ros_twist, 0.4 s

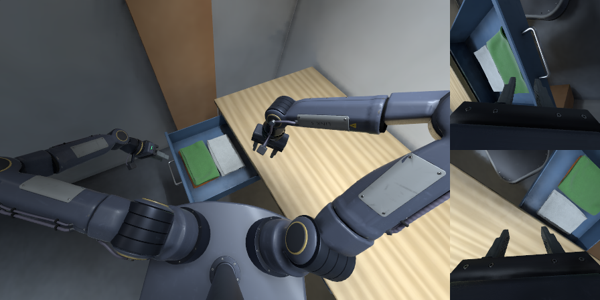R 376 -109 978, 2 1 -100, 34 94 2, 60. L 383 344 817, 13 -51 -85, 0 86 -52, 34. Base. Head 6 60. Camera 38 8 1554, 49 5 -87, 10 -100 0

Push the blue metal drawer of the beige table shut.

right_twist: {linear: {x: -0.012, y: -0.142, z: 0.051}, angular: {x: -0.03, y: 0.05, z: 0.38}}
right_gripper: {position: 0.060}
left_twist: {linear: {x: -0.059, y: 0.019, z: -0.073}, angular: {x: -0.33, y: -0.01, z: 0.52}}
left_gripper: {position: 0.034}
cmd_vel: {linear: {x: 0.000, y: 0.000}, angular: {z: 0.000}}
head: {pan: 0.00, tilt: 0.00}
